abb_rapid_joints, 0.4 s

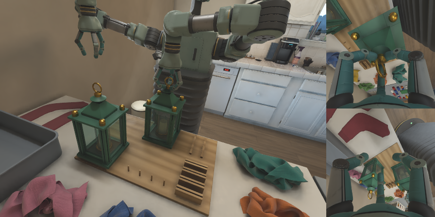R joints 127 69 -100 115 -118 136 62, 368 -371 360, 0 0 -100, -44 90 0, 63, tips 0 -40 147, 34 20 147, -34 19 147. L joints 112 15 -97 117 -100 96 -104, 366 3 272, 0 1 -100, -99 -10 0, 19, tips 0 18 132, 14 -9 132, -16 -7 132. Torso joints 392. Base. Camera 963 186 530, -83 -27 -50, -36 93 9
T_ROB_R: MoveAbsJ [127.2,69.1,-99.9,115.4,-117.7,135.7,62.0], vmax, fine, tool0;
T_ROB_R: g_MoveTo 63.0;
T_ROB_R: Set_thumb [0.0,-40.0,147.0];
T_ROB_R: Set_index [33.9,20.0,146.9];
T_ROB_R: Set_middle [-34.0,19.4,146.7];
T_ROB_L: MoveAbsJ [112.3,14.8,-96.8,116.8,-100.4,96.0,-104.2], vmax, fine, tool0;
T_ROB_L: g_MoveTo 18.5;
T_ROB_L: Set_thumb [0.0,17.8,131.8];
T_ROB_L: Set_index [13.5,-9.0,131.6];
T_ROB_L: Set_middle [-16.2,-7.4,132.0];
Set_torso [392.0];
Set_base [0.0,0.0,0.0];

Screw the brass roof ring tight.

T_ROB_R: g_MoveTo 63.4;
T_ROB_R: Set_index [33.9,20.2,146.9];
T_ROB_R: Set_middle [-34.1,19.5,146.7];
T_ROB_L: MoveAbsJ [112.3,14.9,-96.9,116.7,-100.2,95.8,-107.0], vmax, fine, tool0;
T_ROB_L: g_MoveTo 3.3;
T_ROB_L: Set_thumb [0.0,11.6,128.5];
T_ROB_L: Set_index [7.4,-1.3,126.6];
T_ROB_L: Set_middle [-5.1,-5.2,126.0];
Set_base [0.0,0.2,0.0];
